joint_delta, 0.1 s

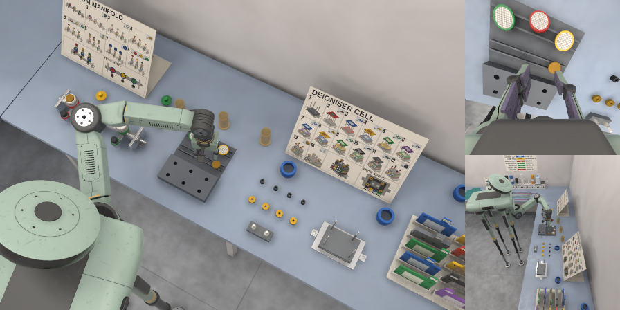R joints -30 107 84 113 72 89 91, 614 -214 88, 0 1 -100, 9 -100 -1, 44. Torso joints 602. Base. Camera -63 -516 1771, 38 12 -92, 25 -97 -2

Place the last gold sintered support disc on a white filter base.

R537488526494523479480500 B500500500
